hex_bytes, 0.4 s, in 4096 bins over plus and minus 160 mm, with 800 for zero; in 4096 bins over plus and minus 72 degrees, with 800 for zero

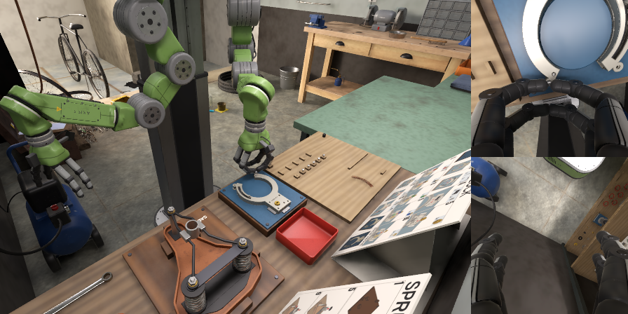R -502 520 584, 0 100 0, 96 0 -28, 126, tips 18 -74 147, 18 74 147, -18 74 147, -18 -74 147. L 61 519 663, 0 100 -1, -89 0 -46, 2, tips 19 8 131, 18 -10 131, -18 -6 130, -18 6 130. Base. Camera 1365, 1 58 82, 100 -1 0

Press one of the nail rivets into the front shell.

8057FB7FE8008008000008008008008008008008008008008008008007F9804886800800800FF4800800800800800800800800800800800800800800800
